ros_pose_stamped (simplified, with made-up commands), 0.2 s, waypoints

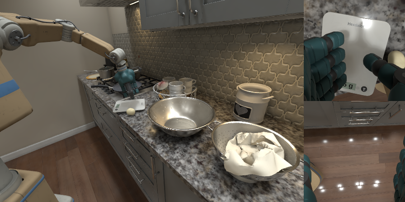R 647 -249 198, 39 23 -89, 65 -76 9, 156, tips 0 -96 181, 43 93 184, 14 93 184, -14 93 184, -43 93 184. L 320 641 107, 14 15 -98, 39 -92 -9, 31, tips 0 30 180, 43 -27 183, 14 -27 183, -14 -27 183, -43 -27 183. Camera 633 -219 479, -18 88 -44, 98 16 -8
right_pose: {position: {x: 0.6472, y: -0.2491, z: 0.1977}, orientation: {x: -0.909, y: -0.347, z: -0.229, w: 0.037}}
right_gripper: {position: 0.1564}
right_thumb: {thumb_x: 0.0000, thumb_y: -0.0958, thumb_z: 0.1806}
right_index: {index_x: 0.0427, index_y: 0.0928, index_z: 0.1837}
right_middle: {middle_x: 0.0142, middle_y: 0.0928, middle_z: 0.1837}
right_ring: {ring_x: -0.0142, ring_y: 0.0928, ring_z: 0.1837}
right_little: {little_x: -0.0427, little_y: 0.0928, little_z: 0.1837}
left_pose: {position: {x: 0.3205, y: 0.6408, z: 0.1074}, orientation: {x: -0.976, y: -0.194, z: -0.082, w: 0.060}}
left_gripper: {position: 0.0312}
left_thumb: {thumb_x: 0.0000, thumb_y: 0.0298, thumb_z: 0.1798}
left_index: {index_x: 0.0427, index_y: -0.0272, index_z: 0.1832}
left_middle: {middle_x: 0.0142, middle_y: -0.0272, middle_z: 0.1832}
left_ring: {ring_x: -0.0142, ring_y: -0.0272, ring_z: 0.1832}
left_little: {little_x: -0.0427, little_y: -0.0272, little_z: 0.1832}

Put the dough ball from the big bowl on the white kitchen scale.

right_pose: {position: {x: 0.6467, y: -0.2489, z: 0.1980}, orientation: {x: -0.909, y: -0.347, z: -0.230, w: 0.037}}
left_pose: {position: {x: 0.3096, y: 0.6515, z: 0.0785}, orientation: {x: -0.975, y: -0.206, z: -0.068, w: 0.056}}
left_gripper: {position: 0.0242}
left_thumb: {thumb_x: 0.0000, thumb_y: 0.0258, thumb_z: 0.1798}
left_index: {index_x: 0.0427, index_y: -0.0232, index_z: 0.1832}
left_middle: {middle_x: 0.0142, middle_y: -0.0232, middle_z: 0.1832}
left_ring: {ring_x: -0.0142, ring_y: -0.0232, ring_z: 0.1832}
left_little: {little_x: -0.0427, little_y: -0.0232, little_z: 0.1832}
